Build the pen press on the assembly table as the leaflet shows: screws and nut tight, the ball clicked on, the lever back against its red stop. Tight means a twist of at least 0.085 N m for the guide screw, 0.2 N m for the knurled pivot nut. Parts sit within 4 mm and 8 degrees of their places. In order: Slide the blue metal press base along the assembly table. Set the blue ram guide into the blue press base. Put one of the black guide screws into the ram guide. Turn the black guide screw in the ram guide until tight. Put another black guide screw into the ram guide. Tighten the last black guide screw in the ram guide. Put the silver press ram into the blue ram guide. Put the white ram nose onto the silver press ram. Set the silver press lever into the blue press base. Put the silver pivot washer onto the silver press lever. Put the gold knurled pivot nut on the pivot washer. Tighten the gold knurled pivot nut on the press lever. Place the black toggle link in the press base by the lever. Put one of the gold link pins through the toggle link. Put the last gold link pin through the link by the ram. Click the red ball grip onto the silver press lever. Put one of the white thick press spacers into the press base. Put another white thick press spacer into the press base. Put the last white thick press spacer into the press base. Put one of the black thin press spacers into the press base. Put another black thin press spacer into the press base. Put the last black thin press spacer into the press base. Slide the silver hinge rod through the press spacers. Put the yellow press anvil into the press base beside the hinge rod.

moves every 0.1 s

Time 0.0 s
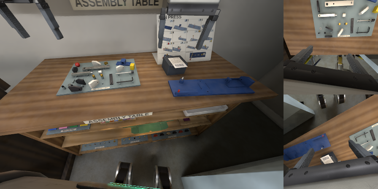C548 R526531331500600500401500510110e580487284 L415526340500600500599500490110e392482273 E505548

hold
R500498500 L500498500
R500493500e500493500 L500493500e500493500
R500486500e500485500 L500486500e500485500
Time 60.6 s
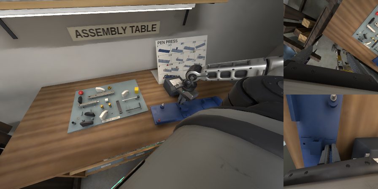C548 R556617340501600500463501593009e605529300 L363525256500600500579500561110e392483191 E462548

R498500500500555500500
R498500500500555500500e500503498
R498500500501554500500
R498500500501554500500
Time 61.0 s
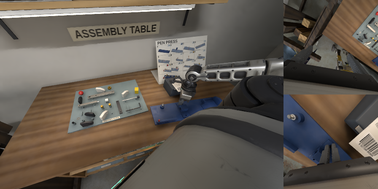C548 R556617340501600499544500590009e606530300 L363526256500600500579500561110e392482191 E462548

R498500501501554501500e500503498
R498500501501554501500
R498500501501554501500
R498500501501554500500e501502498
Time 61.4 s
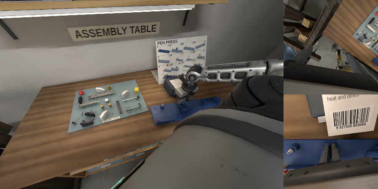C548 R556617340500600500596500528009e606530299 L363526256500600500579500561110e392482191 E462548

R499500501500555500500
R499500502500555500500e501504498
R499500502501554500500
R499500502501554500500
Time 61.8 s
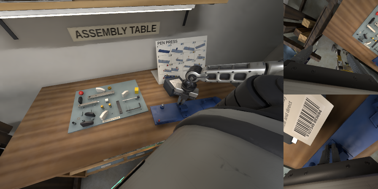C548 R555617340500600500585500448009e606532299 L363526256500600500579500561110e392482191 E462548

R499500502501555500500e501503498
R500500501501555500500
R500500501501554500500
R500500501500554500500e500503499
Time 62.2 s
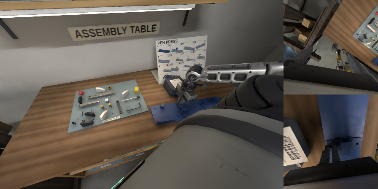C548 R555617340500600500519500402009e606533298 L363526256500600500579500561110e392482191 E462548

R500500501500554500500
R500500501500551500510e501506497
R500500500500532500500
hold
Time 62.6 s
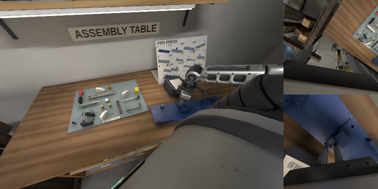C548 R555617340500600500461500408019e607535297 L363526256500600500579500561110e392482191 E462548

R500500500500501500500
R500500500500496500500
R500500500500477500500
R500500500500456500500
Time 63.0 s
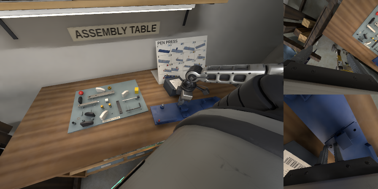C548 R555617340500600500484500401019e606534297 L363526256500600500579500561110e392482191 E462548

R500500500500447500500
R500500500500446500500e500499500
R500500500500446500500
R500500500500445500500
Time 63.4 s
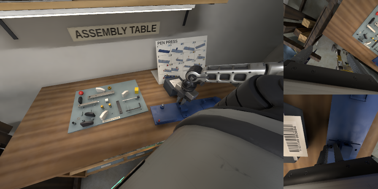C548 R555617340500600500562500421019e606533298 L363526256500600500579500561110e392482191 E462548

R500500500500445500500e500499500
R500500500500446500500
R500500500500446500500
R500500499500445500500
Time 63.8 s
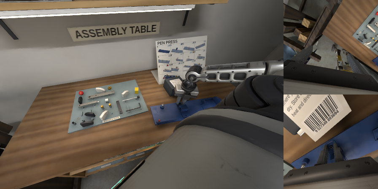C548 R555617340500600500600500493019e606532299 L363526256500600500579500561110e392482191 E462548

R500500500500445500500e500499500
R500500500500446500500
R500500500500446500500
R500500500499445500500
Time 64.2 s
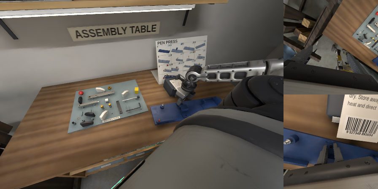C548 R555617340500600500572500569019e606530299 L363526256500600500579500561110e392482191 E462548

R500500500500445500500e499500500
R500500500500446500500
R500500500500446500500
R500500500500446500500
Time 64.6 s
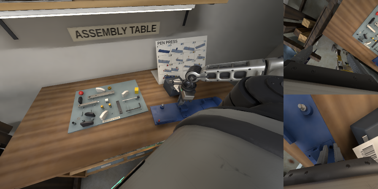C548 R555617340500600500498500600019e605529300 L363526256500600500579500561110e392482191 E462548

R500500500500446500500e499500499
R500500500500445500500
R500500500500445500500
R500500500499446500500e500498502
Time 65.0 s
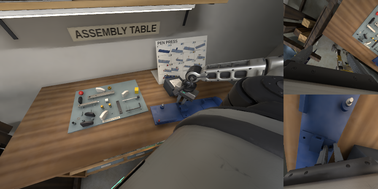C548 R555617340500600500424500565019e605528300 L363526256500600500579500561110e392482191 E462548

R500500500499446500500
R500500501500445500500
R500500500500445500500e501500501
R500500500500446500500
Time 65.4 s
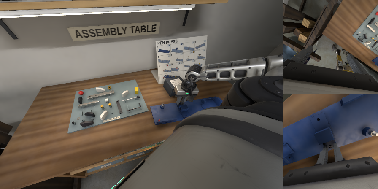C548 R555617340500600500401500488019e605528301 L363526256500600500579500561110e392482191 E462548

R500500500500446500500
R500500499500449500500
R500500500500469500500
R500500500500489500500
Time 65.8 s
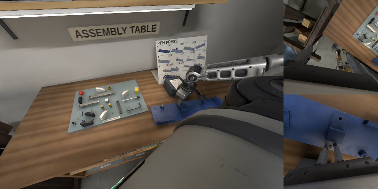C548 R555617340500600500424500435019e605527301 L363526256500600500579500561110e392482191 E462548

hold
hold
R500500500500501500481
Re501503499
hold
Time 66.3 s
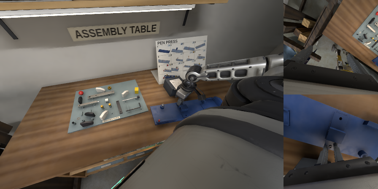C548 R555617340500600500424500435019e605527301 L363526256500600500579500561110e392482191 E462548

hold
hold
hold
R500500500500504500500
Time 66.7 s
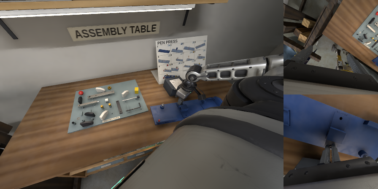C548 R555617340500600500424500435008e605527301 L363526256500600500579500561110e392482191 E462548

R500500500500523500500
R500500500500543500500
R500500499500552500500e501503499
R500500499500554500500
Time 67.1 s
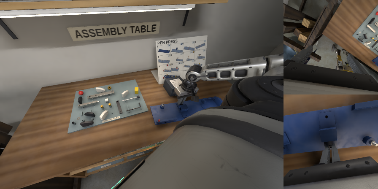C548 R556617340500600500401500484008e605527301 L363525256500600500579500561110e392482191 E462548

R499500499500554500500
R499500499500554500500e501502500
R499500499500553500500
R499500499500553500500
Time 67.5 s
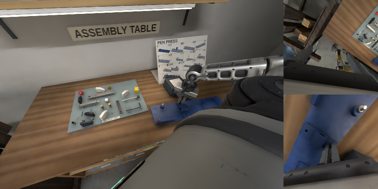C548 R556617340501600500421500561008e605528300 L363525256500600500579500561110e392482191 E462548

R499500499500554500500e501503499 Le499500500
R498500500500554501500
R498500500500554501500
R498499500500554501500e500502498
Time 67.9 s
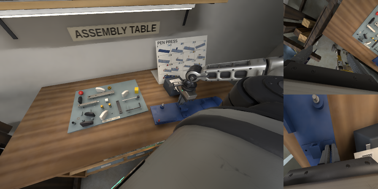C548 R556617340501600500491500600008e605529300 L363525256500600500579500561110e392482191 E462548

R498499500500554500500
R498499500500554500500e500503498
R498499501501554500500
R498499501501555500500
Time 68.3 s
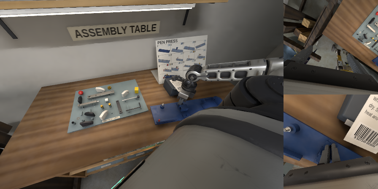C548 R556617340501600500567500574008e606529300 L363525256500600500579500561110e392482191 E462548

R499499500500555501500e500503497
R499499500500554500500
R499499499500554500500e500504498
R499500499500554500500
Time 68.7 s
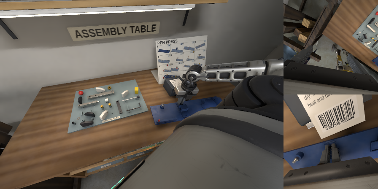C548 R556617340500600500600500501008e606531299 L363525256500600500579500561110e392482191 E462548

R499500500500555500500
R499500500500555500500e501505497
R499500500501555500500
R499499500501550500500
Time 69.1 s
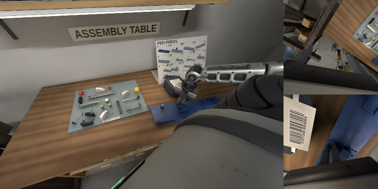C548 R556617340500600500568500427008e606533298 L363526256500600500579500561110e392482191 E462548

R499500501500531500500
hold
hold
hold
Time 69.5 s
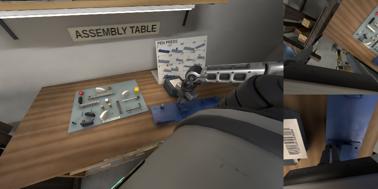C548 R555617340500600500546500411008e606533298 L363526256500600500579500561110e392482191 E462548

R500500501501518501500
R500500501501535500500e501504497
R500500501500541500500
R500500501500539500500
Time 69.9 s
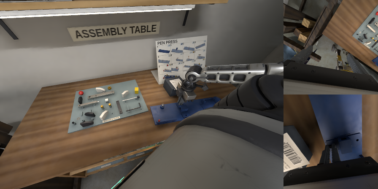C548 R555617340500600500507500400009e606534298 L363526256500600500579500561110e392482191 E462548

R500500501500525500500
hold
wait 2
R500500500500500500510
hold
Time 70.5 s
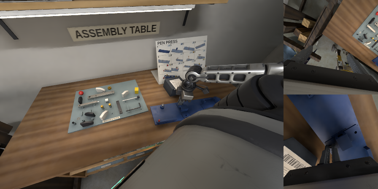C548 R555617340500600500484500401008e606534298 L363526256500600500579500561110e392482191 E462548

hold
hold
hold
hold
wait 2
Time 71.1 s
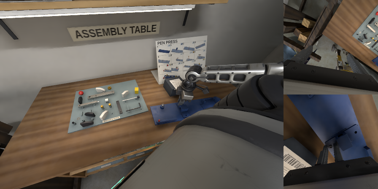C548 R555617340500600500484500401018e606534298 L363526256500600500579500561110e392482191 E462548

R500493500
R500481500
R495474499500497500516e503504492
R486473497500494500500
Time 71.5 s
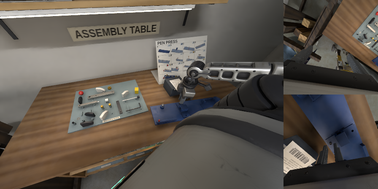C548 R554610340500600500486500401033e607534295 L363526256500600500579500561110e392482191 E462548

R474480496500490500500
R464491494500485500500
R458498493500483500500
R457500493500482500500
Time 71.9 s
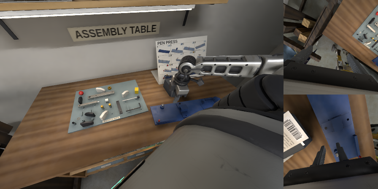C548 R540605337500600500507500400034e602532306 L363526256500600500579500561110e392482191 E462548

R457500493500482500500
R457501492500483501500
R457500492500483501500
R456499493500482500500
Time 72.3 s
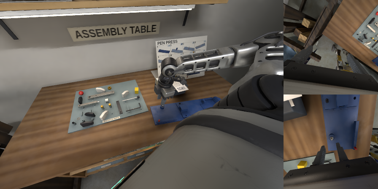C548 R521605334500600501533501406034e589529323 L363526256500600500579500561110e392482191 E462548

R460500494500483500500
R467500494499486500500e466493522
R477500496500491501500e477493514
R490500498500496501500
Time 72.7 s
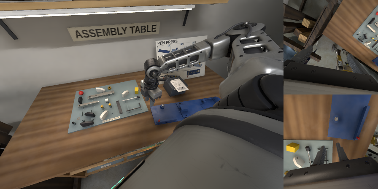C548 R506605332500600500552500415034e574526334 L363526256500600500579500561110e392482191 E462548

hold
hold
R500500501
B500500505
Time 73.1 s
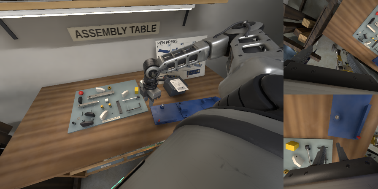C548 R506605332500600500553500415034e574526334 L363526256500600500579500561110e392482191 E462548

B500500517
B500500530
R499500499 B500500533
L499500499 B500500522
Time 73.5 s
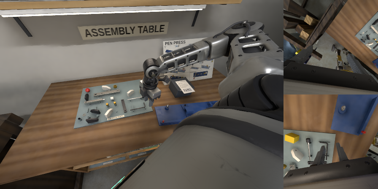C548 R506605332500600500553500415034e574526334 L363526256500600500579500561110e392482191 E462548

R501500500 L500500500
L501500501
hold
hold
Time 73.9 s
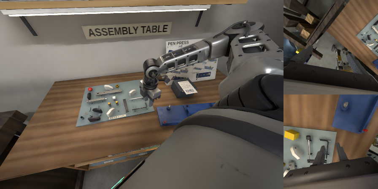C548 R506605332500600500553500415034e574526334 L363526256500600500579500561110e392482191 E462548

hold
R485500497500497500500
R469500495500493500500
R456500493500490500500
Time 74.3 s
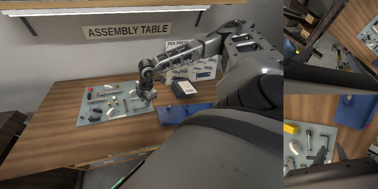C548 R499605331500600500557500418034e567526337 L363526256500600500579500561110e392482191 E462548

R450500491500489500500
R448500490500489500500e443497512
R447499491500489500500e443498507
R447499491500488500500e445500502
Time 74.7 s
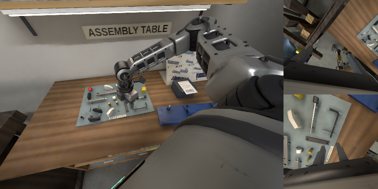C548 R476605327500600500570500429034e542525343 L363526256500600500579500561110e392482191 E462548

R447500490500488501500e448503498
R447500490500489501500e450504494
R447500491500489501500e451505490
R447500491500488501500e452505486
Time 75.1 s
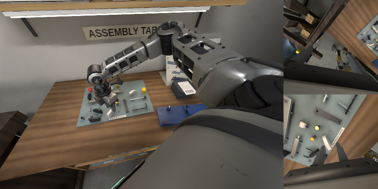C548 R453606323500600499582500442034e518527340 L363527256500600500579500561110e392483191 E462548

R447499491501488501500
R447499491501488501500
R448500491500489500500
R448500492500489500500
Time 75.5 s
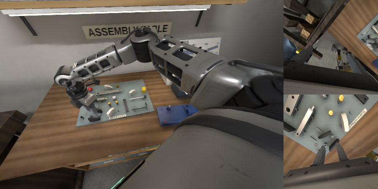C548 R429605319500600500591499458034e497530331 L363526256500600500579500561110e392482191 E462548

R452501493500489501500
R467508495501493501500
R483515498501496501500
R493511500
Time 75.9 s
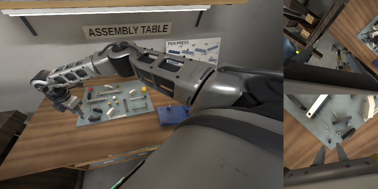C548 R414608316500600500595500469034e484535319 L363526256500600500579500561110e392482191 E462548

hold
R500500501
hold
hold
hold
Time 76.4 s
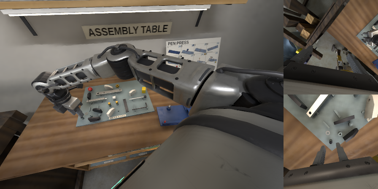C548 R413609316500600500595500470034e483536319 L363526256500600500579500561110e392482191 E462548

R501508501
R501515502500500499500
R500516501
R500512500
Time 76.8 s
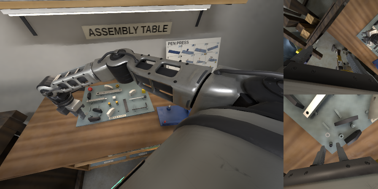C548 R414614317500600500595500469034e483539317 L363526256500600500579500561110e392482191 E462548

R500508500
R500504500
R500502500
hold
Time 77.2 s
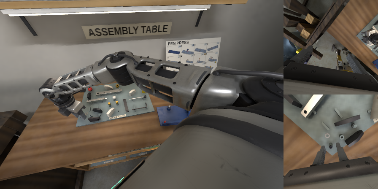C548 R414616317500600500595500470034e482540317 L363526256500600500579500561110e392482191 E462548

hold
R500499500500500500466
hold
hold
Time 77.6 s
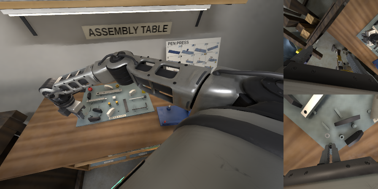C548 R414616317500600500595500470009e482540317 L363526256500600500579500561110e392482191 E462548

hold
R500499500
R500493500
R500485500
R500478500
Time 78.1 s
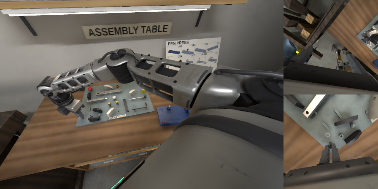C548 R414613317500600500595500470009e483538318 L363526256500600500579500561110e392482191 E462548

R500475500
R500476500
R500479500
R500488500
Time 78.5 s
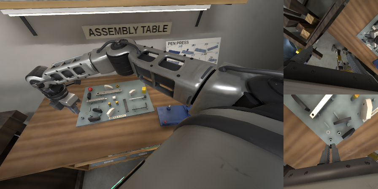C548 R414602317500600500595500470009e484532320 L363526256500600500579500561110e392482191 E462548

hold
hold
B500500499
B500500491
B500500476
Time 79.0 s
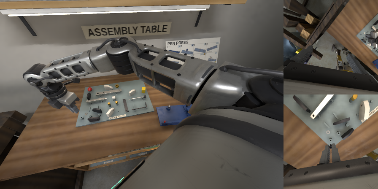C548 R414601317501600500595500470009e484532320 L363526256500600500579500561110e392482191 E462548

R501500501 B500500459
L501500502 B500500446
R501500502 L501500502 B500500438
R501500501500501500500 B500500435
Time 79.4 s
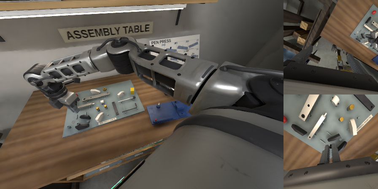C548 R414601317500600500595500470009e484532320 L363526256500600500579500561110e392482191 E462548

B500500438
B500500446
B500500458
R499500499 B500500474
